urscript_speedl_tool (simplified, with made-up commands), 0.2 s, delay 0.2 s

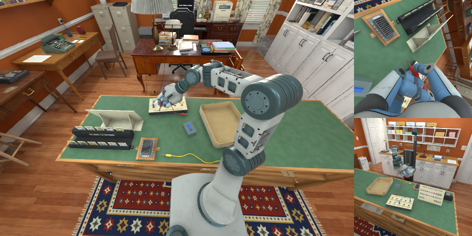R -83 473 493, -60 78 17, -7 -27 96, 0, tips 0 20 130, 13 0 161, 0 -19 96, -13 0 160. Base. Head 1 51. Camera 752, 0 77 63, 100 0 0

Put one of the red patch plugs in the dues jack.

speedl(in_tool([0.051, 0.025, -0.098, -0.24, -0.02, -1.09]), a=5)
rq_move(255)
set_thumb([0.000, 0.000, 0.000])
set_index([0.000, 0.000, 0.000])
set_middle([0.000, 0.000, 0.000])
set_ring([0.000, 0.000, 0.000])
set_base([0.000, 0.000, 0.00])
set_head([0.00, 0.00])
